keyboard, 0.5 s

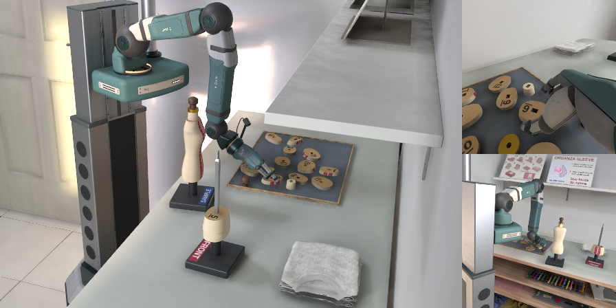R 159 828 1646, 68 70 21, 31 -1 -95, 43, tips 15 7 124, 15 87 126, 6 43 74. Base. Camera 861, 1 42 91, 100 -3 0

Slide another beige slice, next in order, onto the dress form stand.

> d2 r4 w1 k8 q13 j17 z12 thumb 0 -3 0 index 0 2 0
